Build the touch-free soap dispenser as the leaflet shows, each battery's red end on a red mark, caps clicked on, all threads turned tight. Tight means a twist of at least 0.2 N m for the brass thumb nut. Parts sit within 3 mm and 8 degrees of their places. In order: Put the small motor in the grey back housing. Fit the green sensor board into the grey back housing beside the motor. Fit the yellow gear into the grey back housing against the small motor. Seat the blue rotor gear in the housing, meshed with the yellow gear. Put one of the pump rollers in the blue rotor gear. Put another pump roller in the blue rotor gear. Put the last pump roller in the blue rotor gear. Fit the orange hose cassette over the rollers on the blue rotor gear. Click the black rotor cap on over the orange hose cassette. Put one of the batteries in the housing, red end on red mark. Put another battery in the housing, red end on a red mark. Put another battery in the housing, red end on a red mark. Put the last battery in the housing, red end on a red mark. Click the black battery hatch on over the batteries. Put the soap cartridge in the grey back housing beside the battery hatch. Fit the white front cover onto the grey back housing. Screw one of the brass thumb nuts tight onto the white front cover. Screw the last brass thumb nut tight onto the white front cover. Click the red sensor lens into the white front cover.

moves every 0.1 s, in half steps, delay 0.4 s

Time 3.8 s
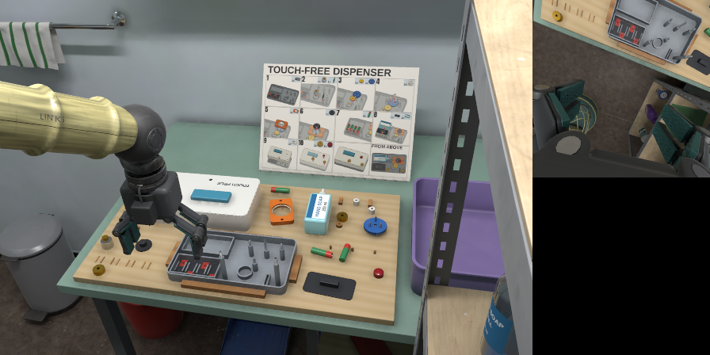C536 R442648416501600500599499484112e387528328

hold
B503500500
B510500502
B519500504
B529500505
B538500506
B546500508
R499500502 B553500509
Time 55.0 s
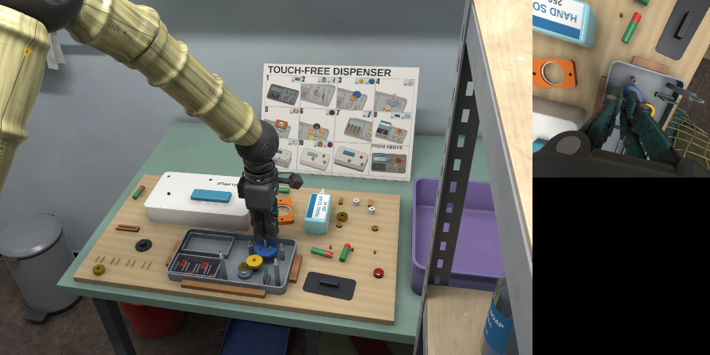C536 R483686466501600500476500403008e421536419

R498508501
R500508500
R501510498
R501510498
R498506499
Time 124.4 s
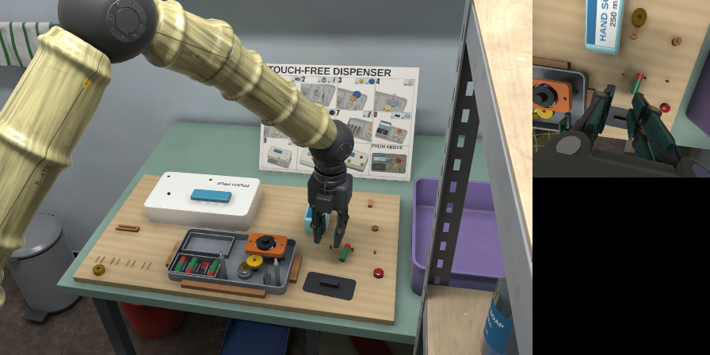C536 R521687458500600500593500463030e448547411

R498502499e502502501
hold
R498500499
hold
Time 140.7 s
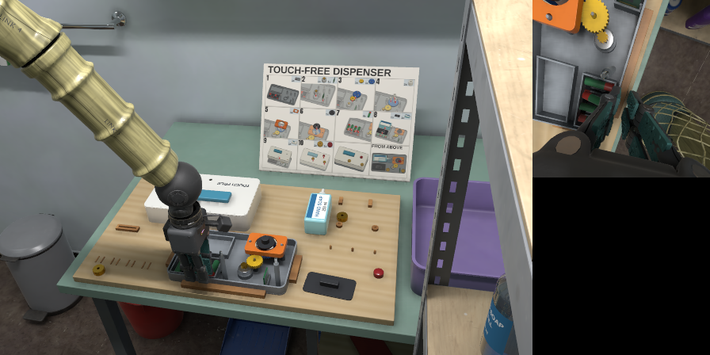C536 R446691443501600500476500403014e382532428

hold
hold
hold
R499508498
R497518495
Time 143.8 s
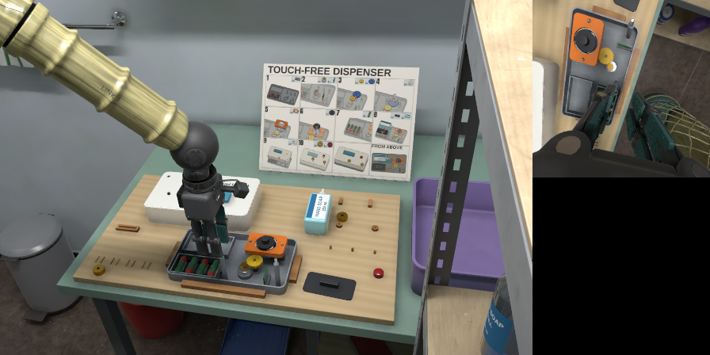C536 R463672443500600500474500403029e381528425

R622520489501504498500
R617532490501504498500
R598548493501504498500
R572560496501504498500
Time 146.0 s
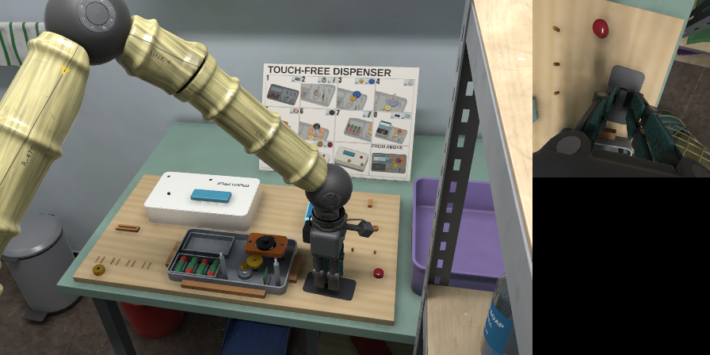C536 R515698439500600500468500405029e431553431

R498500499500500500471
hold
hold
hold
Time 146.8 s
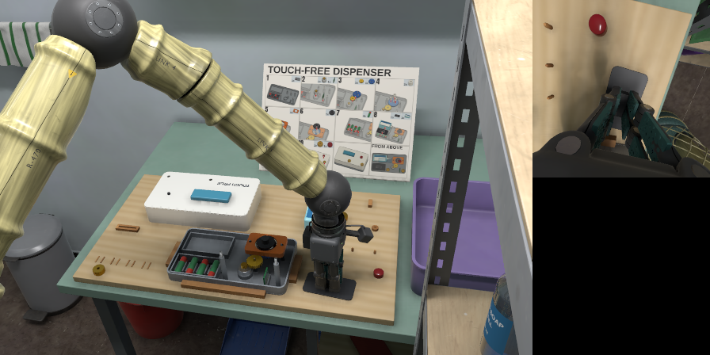C536 R515700439501600500467500405013e432554432

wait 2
R498480499
R498458501
R491430502500498500500
R485408502e444456492
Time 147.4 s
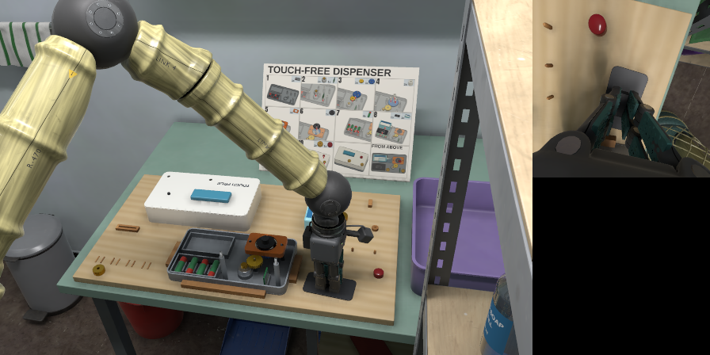C536 R515700439501600500467500405013e432554432

R467396505498498499500
R444398513498496499500
R417420520499496502500
R398448523499496502500
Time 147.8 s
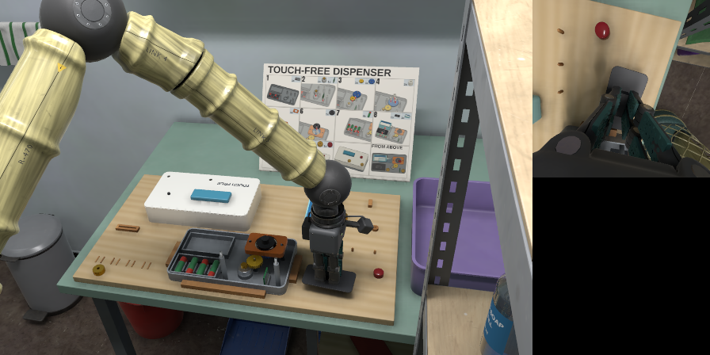C536 R514689440501600500468501405013e424547430

R386474526e399470504
R382492528499496502500e400480507
R379498530499496502500
R380500528499496502500
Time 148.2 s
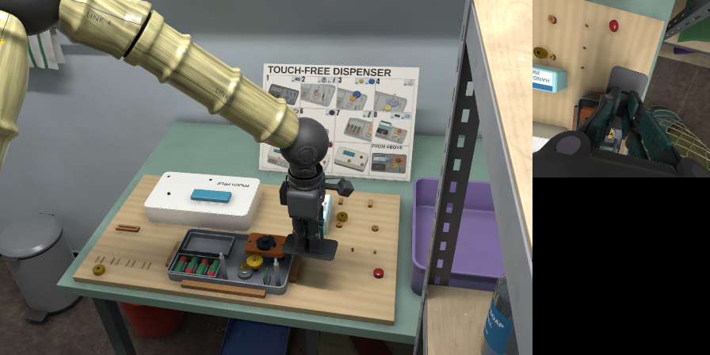C536 R500670443501600500470501404013e404535427

R380500528499496502500
R380504528499496502500e406494494
R386520526e416502501
R402538522499498502500e440508506
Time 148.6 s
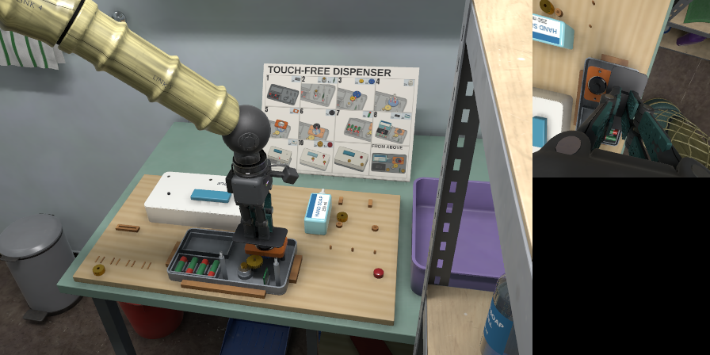C536 R474668449501600500473500404013e381531427

R435554515e480514513
R469562508e515518521
R491562504e535518525
R498558501e537518523
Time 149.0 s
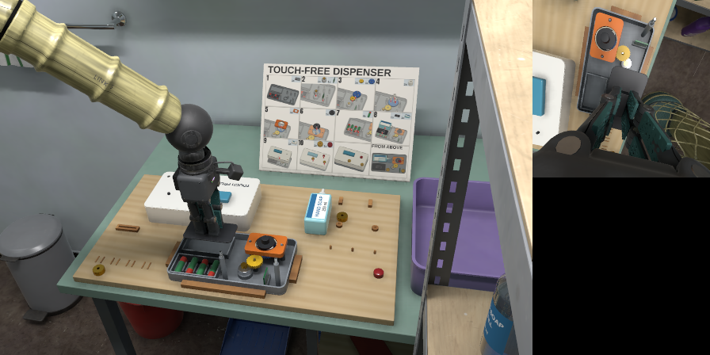C536 R449671455501600500475500403013e363531427

R498548499e534516520
R498538499e527514514
R499526498e520510510
R499518498e513506506
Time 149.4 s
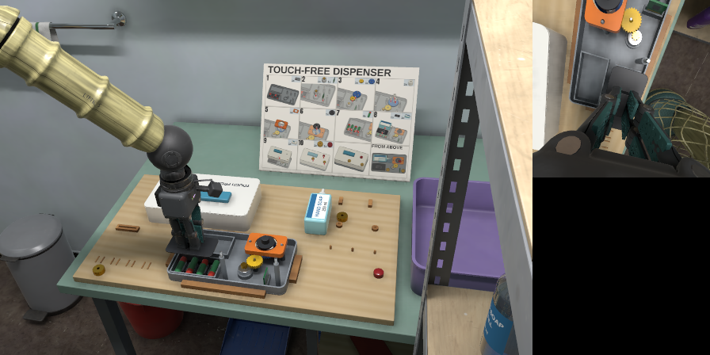C536 R442684456500600499476499403013e368536433

R500508500e507502504
R500504500e503502503
Re502500501
hold
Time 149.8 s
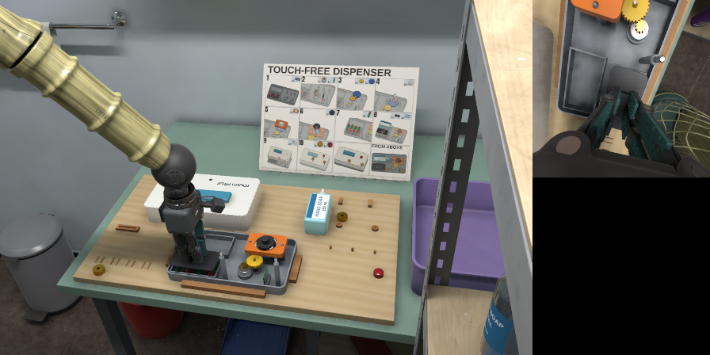C536 R442692456500600500476500403013e373538435

hold
hold
hold
R500504500
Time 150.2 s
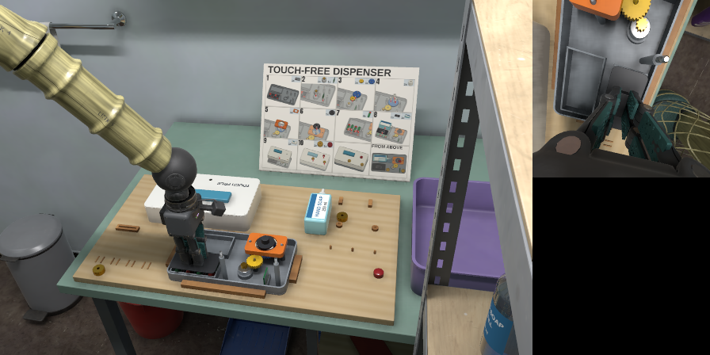C536 R442693456500600500476500403013e373538435

R498508499500498500500
R498510499
R501510498
R500510500
R498512499
R498516499
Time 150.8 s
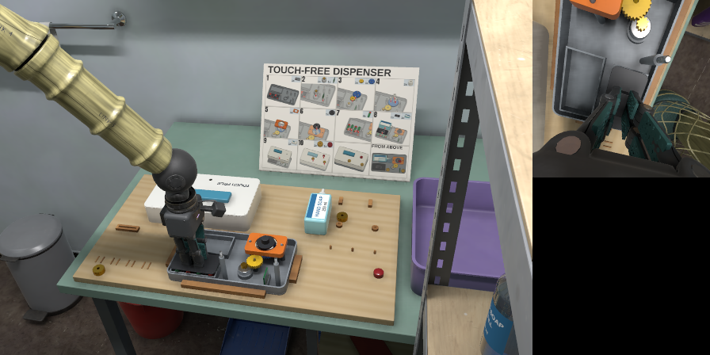C536 R442694456500600500477500403013e374539436

R498520499
R500518500
hold
hold
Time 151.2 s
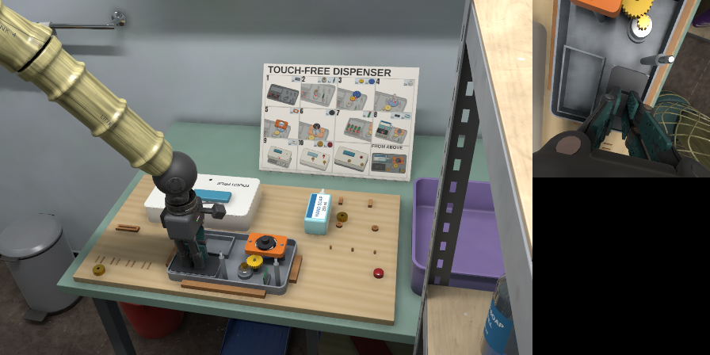C536 R442695456501600500477500403013e376539436

R500508500
R500498500
R500496500
hold
hold
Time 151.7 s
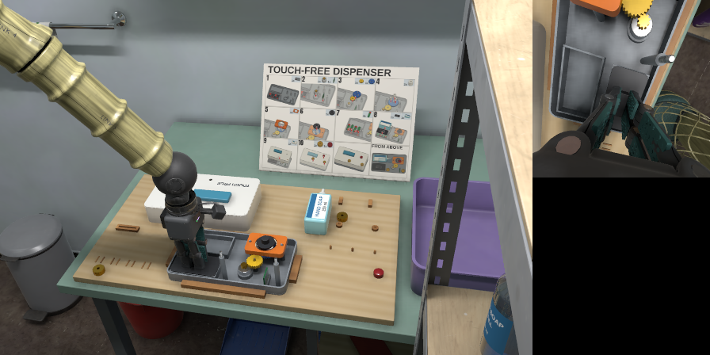C536 R442695456501600500477500403013e375539436

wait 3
R500500500500500500510
R500500500500500500509
hold
R498500499
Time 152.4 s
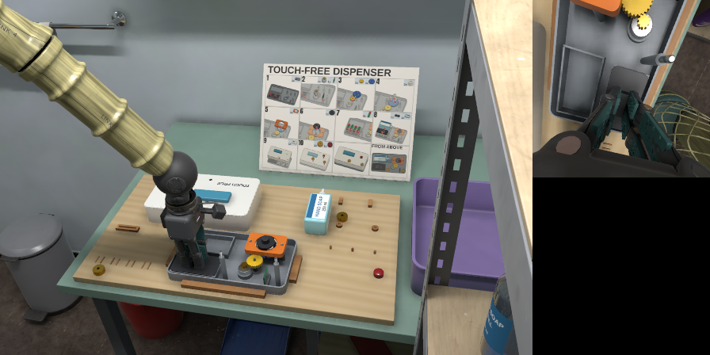C536 R442695456500600500477500403013e375539436

hold
hold
hold
R500482500
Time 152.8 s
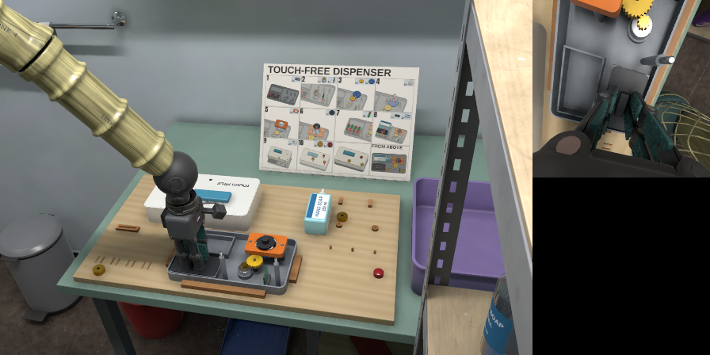C536 R442695456500600500477500403022e375539436

R502462501500496500521e468490489
R509438505500486500500e467480478
R523424513500472500540
R554432528500458500528
R583450543500448500500
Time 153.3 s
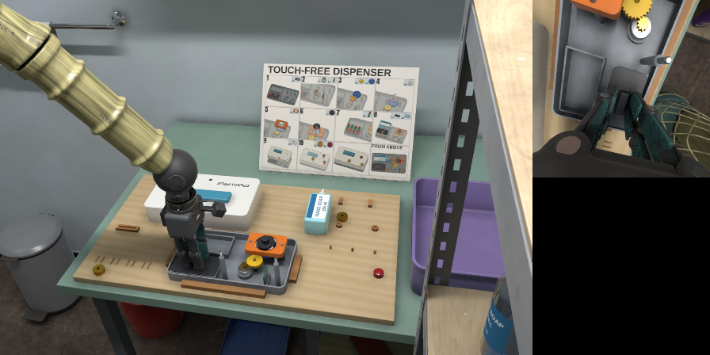C536 R443691456500600500478500402024e372537435

R600474552498440499500
R605490553500434500500
R605500553500430500500e612518501
R606504551501428498500e610526500
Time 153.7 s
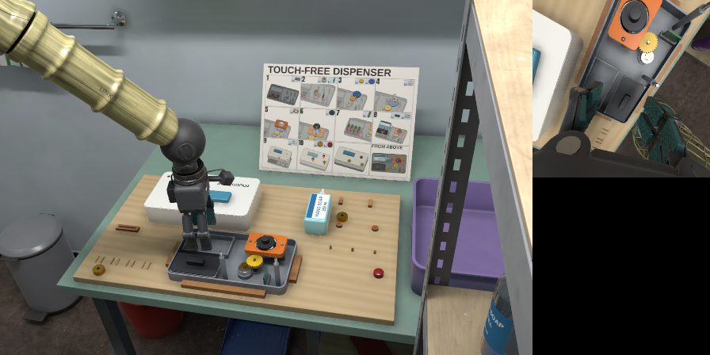C536 R454677462500600500508500400068e377532429

R605506553502428499500e609530496
R605504553502430499500e609534492
R603504553502436499500e606540493
R602506552502442499500e599548495
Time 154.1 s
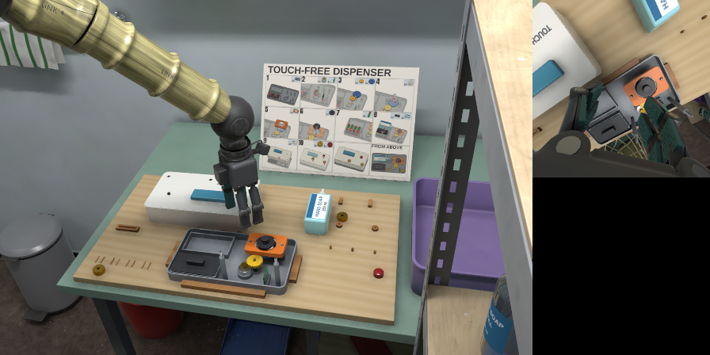C536 R477676474500600499557499418068e401536429

R590512549502450499500
R576520541502462499500
R552524528502476499500
R529528517501486498500
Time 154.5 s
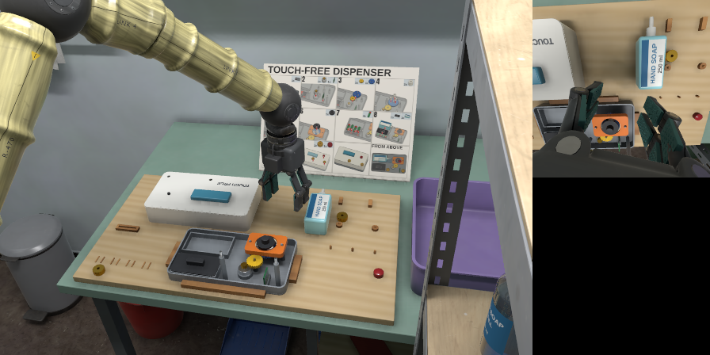C536 R501677485500600499590499456068e424545428

R510526507501494498500
R499520504
R498510501
hold
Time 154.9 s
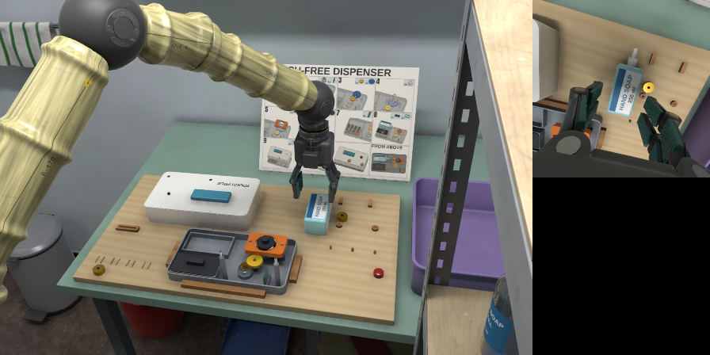C536 R514682492500600499597499476068e437555429

hold
hold
hold
R497514497
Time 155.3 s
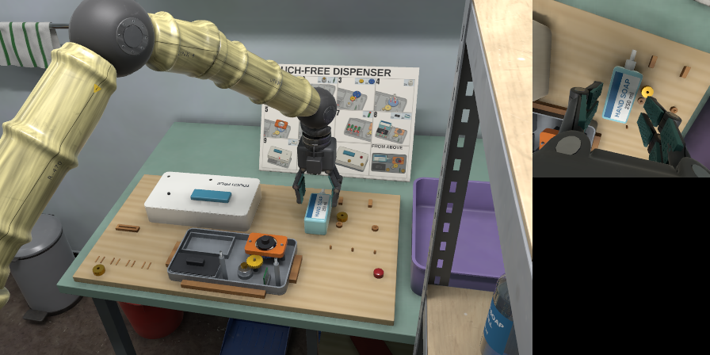C536 R514685492501600499597499476068e438557430

R497530497500498500500
R498538499
R500538500
R498528499
R498516499
R498506499
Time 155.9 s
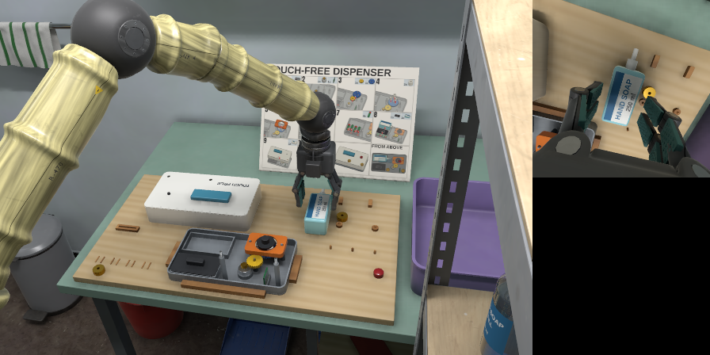C536 R513690492501600499597499477068e439560431

R498502499
R498500499501500498473
hold
hold
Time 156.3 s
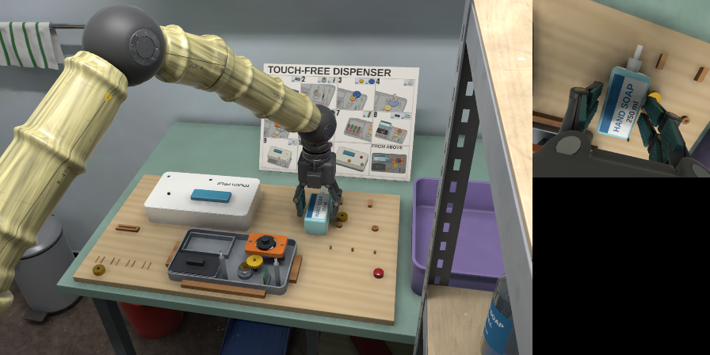C536 R514695492501600499597499477068e440562432

hold
hold
hold
R498480499500502500500
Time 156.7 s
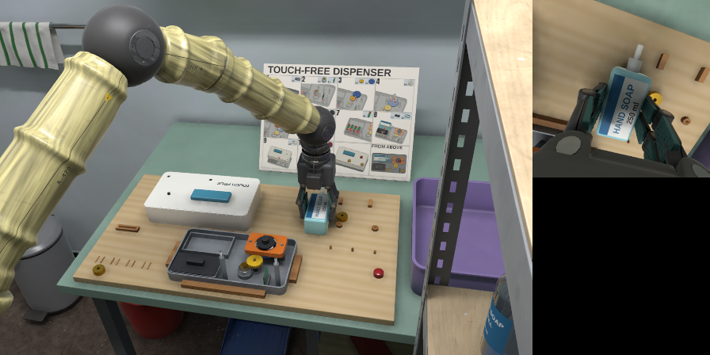C536 R514696492501600500597498477053e440562432

R494462498502506501500
R475440493502518501500
R452428486502534499500e436442498
R422440482502552499500
R396460476502566499500
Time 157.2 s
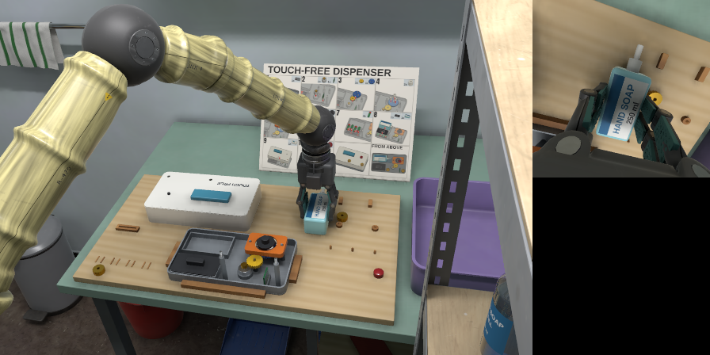C536 R514694492501600500597499476053e439560431

R385480471501576498500
R389492468501582496500
R390498468503582497500e360480531
R388498470503582497500e356492529
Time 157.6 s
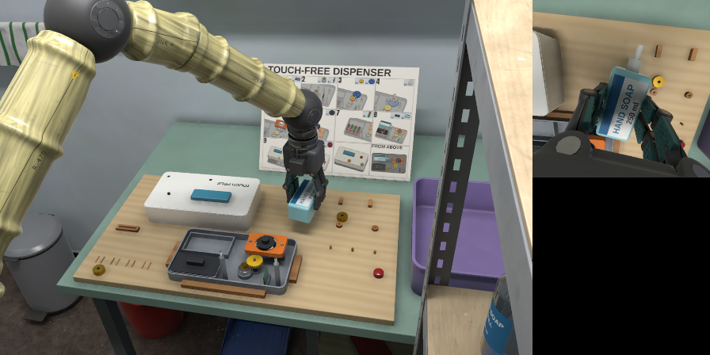C536 R501682489502600502585500447053e421546431

R385498471501578496500
R390500470499572496500
R402506472499558498500
R417514476498544499500
